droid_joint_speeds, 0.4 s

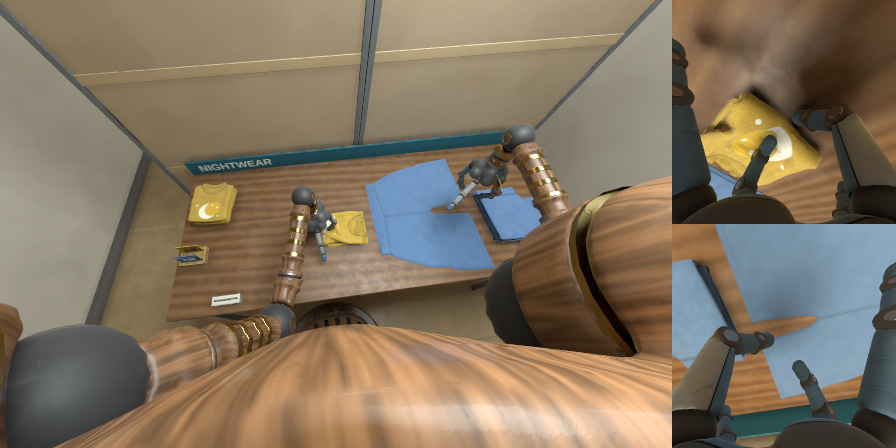R joints 88 53 -83 90 52 -96 -33, 547 -658 188, 0 0 -100, 87 49 0, 45, tips 0 -33 179, 146 0 157, 0 32 179, -146 0 158. L joints -68 11 52 91 2 -95 -76, 549 -22 24, -1 -18 -98, 4 98 -18, 40, tips 0 30 178, 146 0 158, 0 -29 179, -145 0 158. Torso joints 545. Base. Camera 97 -15 969, 44 -7 -89, -16 -99 0

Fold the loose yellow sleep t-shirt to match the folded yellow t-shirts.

[0.00, 0.00, 0.00, 0.00, 0.00, 0.00, 0.00, 0.76, 0.000, 0.000, 0.000, 0.000, 0.000, 0.000, 0.000, 0.000, 0.000, 0.000, 0.000, 0.000, 0.00, 0.01, -0.02, -0.02, -0.03, 0.01, 0.02, 0.84, 0.000, -0.007, 0.002, 0.002, 0.000, 0.000, 0.000, 0.009, 0.001, -0.002, 0.000, 0.001, 0.000, 0.000, 0.000, 0.000]
